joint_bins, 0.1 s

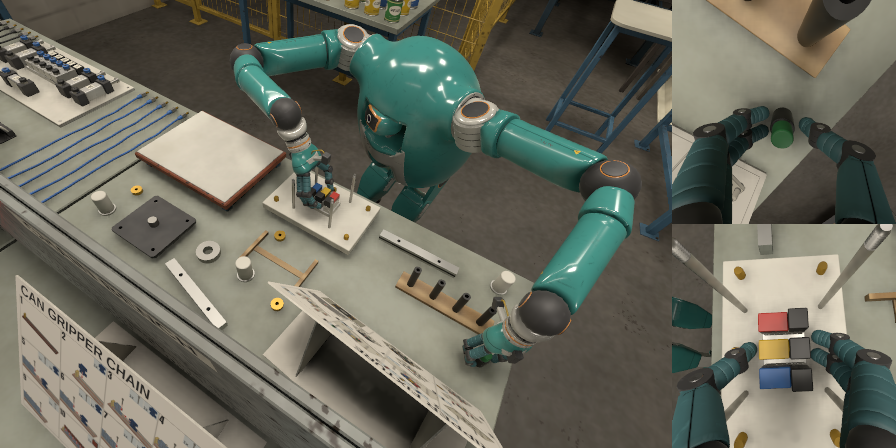R joints 104 46 -66 105 -77 69 -118, 427 62 74, -14 47 -87, 96 29 0, 60, tips 0 -39 145, 12 38 146, -12 38 147. L joints 96 109 -91 84 -71 74 131, 419 604 27, 0 0 -100, -73 68 1, 33, tips 0 25 146, 12 -24 147, -12 -25 147. Torso joints 407. Base. Camera 862 527 765, -45 -42 -79, -75 66 8

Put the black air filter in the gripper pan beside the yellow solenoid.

134 130 129 132 127 129 144 121 128 128 128 128 128 128 128 128 128 128 128 128 127 128 128 128 19 128 125 128 128 131 128 128 132 128 128 128 128 128
